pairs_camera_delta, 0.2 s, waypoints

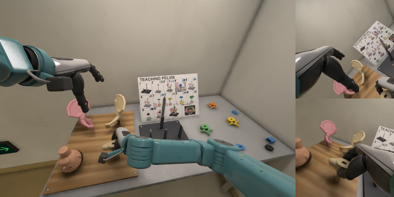R -143 203 458, -48 70 53, -16 -66 73, 31, tips 15 26 124, 24 71 125, 6 73 125. L -166 -20 321, 6 59 80, -7 80 -59, 96, tips 15 12 123, 21 -106 124, 4 -106 125. Base. Head -10 35. Camera 533, 0 -82 -57

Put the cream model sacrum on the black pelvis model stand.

R: position x=+0 y=-18 z=-13 rotation rx=+0.0 ry=-0.1 rz=+0.0 grip=-15 thumb thumb_x=+1 thumb_y=+18 thumb_z=-5 index index_x=-1 index_y=-8 index_z=-2 middle middle_x=+0 middle_y=-11 middle_z=-3 | L: position x=+0 y=+0 z=+0 | head pan=-0.1 tilt=+0.1
